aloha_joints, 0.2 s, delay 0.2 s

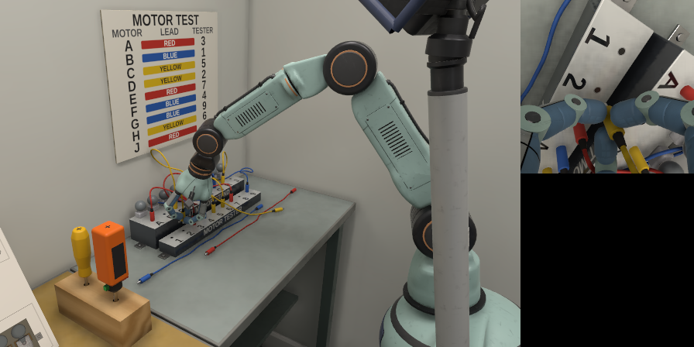R joints -15 19 97 -13 33 23, 557 135 73, 36 3 -93, 93 1 36, 8, tips 0 -9 142, 12 5 132, -12 6 133. Torso joints 136. Base. Camera -106 853 587, 48 -79 -37, -85 -53 3
[-0.268, 0.331, 1.691, -0.220, 0.570, 0.400, 0.05, 0.000, -0.009, 0.142, 0.012, 0.005, 0.132, -0.012, 0.006, 0.133, 0.136, 0.000, 0.000, 0.000]

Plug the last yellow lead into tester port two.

[-0.259, 0.365, 1.682, -0.198, 0.562, 0.380, 0.00, 0.000, -0.006, 0.139, 0.000, 0.001, 0.124, 0.000, 0.002, 0.124, 0.136, 0.000, 0.000, 0.000]
